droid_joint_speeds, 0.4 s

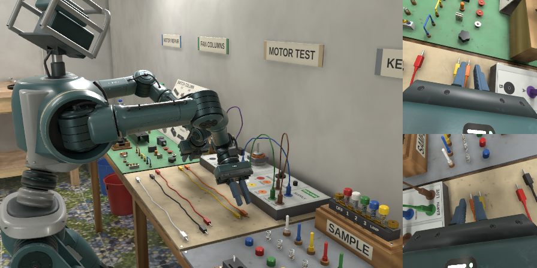R joints 97 11 -129 77 85 -96 -27, 508 -214 46, 1 -71 -71, -100 -1 0, 19. L joints 96 15 -126 79 82 -98 -26, 502 232 47, -1 71 -70, 100 1 0, 19. Torso joints 361. Base. Camera -62 -1224 572, 38 89 -26, 92 -40 -1

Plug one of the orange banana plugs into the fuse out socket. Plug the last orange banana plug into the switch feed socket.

[-0.14, -0.04, -0.03, -0.11, -0.06, 0.07, 0.02, 0.83, -0.11, -0.05, -0.07, -0.09, -0.02, 0.12, 0.03, 0.83, 0.002, 0.000, 0.000, 0.000]
